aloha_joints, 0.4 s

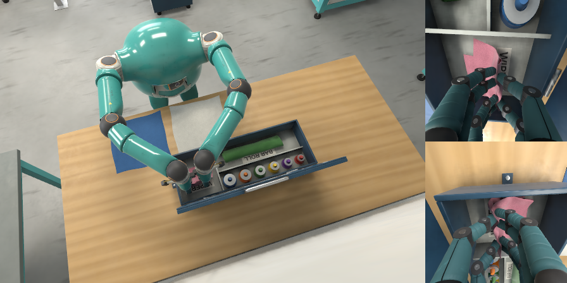R joints 132 35 -91 51 -67 89 43, 634 -35 78, -4 6 -100, -100 -3 4, 0, tips 0 -7 147, 12 5 147, -12 7 149. L joints 134 37 -95 57 -64 85 47, 626 33 78, -3 -7 -100, 100 1 -3, 0, tips 0 10 146, 12 -8 147, -12 -5 148. Torso joints 343. Base. Camera 932 10 1180, -38 9 -92, 27 96 -2
[2.344, 0.639, -1.665, 0.988, -1.109, 1.491, 0.817, 0.00, 0.000, 0.010, 0.146, 0.012, -0.008, 0.147, -0.012, -0.005, 0.148, 2.305, 0.605, -1.589, 0.898, -1.166, 1.555, 0.743, 0.00, 0.000, -0.007, 0.147, 0.012, 0.005, 0.147, -0.012, 0.007, 0.149, 0.343, 0.000, 0.000, 0.000]

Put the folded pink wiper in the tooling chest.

[2.300, 0.617, -1.673, 0.962, -1.131, 1.452, 0.800, 0.00, 0.000, -0.007, 0.139, 0.012, 0.002, 0.142, -0.012, 0.008, 0.142, 2.262, 0.579, -1.597, 0.863, -1.185, 1.517, 0.721, 0.00, 0.000, 0.010, 0.138, 0.012, -0.007, 0.142, -0.012, -0.008, 0.142, 0.343, 0.000, 0.000, 0.000]
